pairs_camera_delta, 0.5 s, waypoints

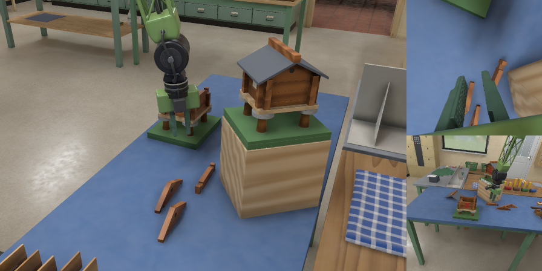R -61 -3 1154, 7 86 51, 98 -16 12, 26. Base. Camera 676, 2 -87 -49

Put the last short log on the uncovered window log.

position x=+61 y=+104 z=-44 rotation rx=-1.2 ry=+28.9 rz=+12.1 | base forward=+0 left=+0 turn_left=+0.0
